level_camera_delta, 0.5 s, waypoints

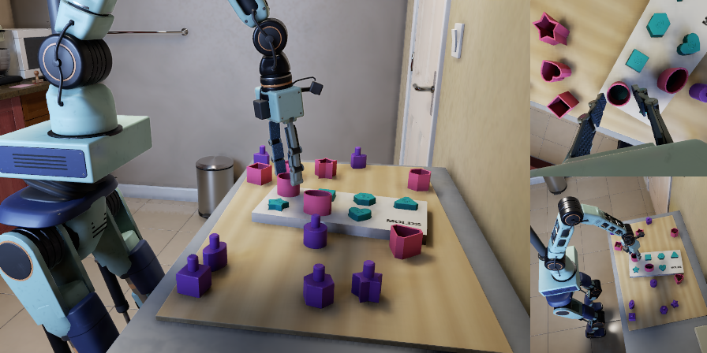R 46 310 937, 13 99 6, 45 0 -89, 59. Base. Camera 1251, 0 33 95, 100 1 0

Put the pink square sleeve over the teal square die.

R478467549497482505500 B500500500
